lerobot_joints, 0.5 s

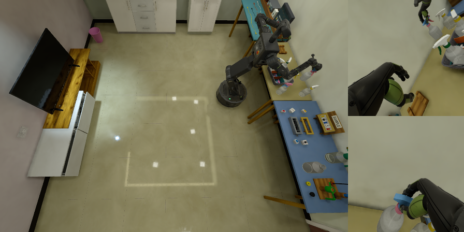R joints 58 13 -36 74 11 -67 45, 717 -124 1041, 36 13 -92, 92 -19 34, 16, tips 14 30 124, 24 61 126, 6 61 125, -10 41 59, -21 40 53. L joints 97 99 -98 135 57 -38 23, 421 334 1061, 40 6 -92, -84 43 -34, 41, tips 15 -18 124, 24 -75 125, 6 -75 125, -10 -40 66, -21 -39 60. Torso joints 460. Base. Camera -1014 -1508 2482, -1 38 -93, 100 7 2
{"right_j1.pos": 58.0, "right_j2.pos": 13.3, "right_j3.pos": -36.0, "right_j4.pos": 73.9, "right_j5.pos": 11.3, "right_j6.pos": -66.8, "right_j7.pos": 45.3, "right_grip.pos": 17, "right_thumb_x.pos": 14.1, "right_thumb_y.pos": 30.2, "right_thumb_z.pos": 124.3, "right_index_x.pos": 23.7, "right_index_y.pos": 60.8, "right_index_z.pos": 125.8, "right_middle_x.pos": 5.8, "right_middle_y.pos": 61.3, "right_middle_z.pos": 124.6, "right_ring_x.pos": -9.9, "right_ring_y.pos": 40.6, "right_ring_z.pos": 58.6, "right_little_x.pos": -21.4, "right_little_y.pos": 40.1, "right_little_z.pos": 53.2, "left_j1.pos": 97.0, "left_j2.pos": 98.9, "left_j3.pos": -98.3, "left_j4.pos": 135.2, "left_j5.pos": 56.6, "left_j6.pos": -38.0, "left_j7.pos": 22.7, "left_grip.pos": 43, "left_thumb_x.pos": 14.9, "left_thumb_y.pos": -18.5, "left_thumb_z.pos": 124.4, "left_index_x.pos": 23.7, "left_index_y.pos": -74.6, "left_index_z.pos": 125.3, "left_middle_x.pos": 5.9, "left_middle_y.pos": -75.2, "left_middle_z.pos": 125.5, "left_ring_x.pos": -9.6, "left_ring_y.pos": -40.0, "left_ring_z.pos": 65.8, "left_little_x.pos": -21.4, "left_little_y.pos": -38.7, "left_little_z.pos": 59.8, "t1.pos": 459.6, "forward.pos": 0.0, "left.pos": 0.0, "turn_left.pos": 0.0}

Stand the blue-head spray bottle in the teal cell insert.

{"right_j1.pos": 65.2, "right_j2.pos": 16.8, "right_j3.pos": -33.2, "right_j4.pos": 87.2, "right_j5.pos": 24.3, "right_j6.pos": -82.1, "right_j7.pos": 38.8, "right_grip.pos": 1, "right_thumb_x.pos": 16.6, "right_thumb_y.pos": 46.6, "right_thumb_z.pos": 119.3, "right_index_x.pos": 22.5, "right_index_y.pos": 51.4, "right_index_z.pos": 122.6, "right_middle_x.pos": 6.0, "right_middle_y.pos": 55.9, "right_middle_z.pos": 122.3, "right_ring_x.pos": -9.9, "right_ring_y.pos": 41.4, "right_ring_z.pos": 56.4, "right_little_x.pos": -21.3, "right_little_y.pos": 40.9, "right_little_z.pos": 52.0, "left_j1.pos": 96.9, "left_j2.pos": 98.9, "left_j3.pos": -98.4, "left_j4.pos": 135.2, "left_j5.pos": 56.5, "left_j6.pos": -37.9, "left_j7.pos": 22.7, "left_grip.pos": 43, "left_thumb_x.pos": 14.9, "left_thumb_y.pos": -18.1, "left_thumb_z.pos": 124.4, "left_index_x.pos": 23.6, "left_index_y.pos": -74.7, "left_index_z.pos": 125.3, "left_middle_x.pos": 5.9, "left_middle_y.pos": -75.3, "left_middle_z.pos": 125.4, "left_ring_x.pos": -9.6, "left_ring_y.pos": -40.0, "left_ring_z.pos": 65.8, "left_little_x.pos": -21.2, "left_little_y.pos": -38.6, "left_little_z.pos": 59.9, "t1.pos": 459.9, "forward.pos": 0.0, "left.pos": 0.0, "turn_left.pos": 0.0}
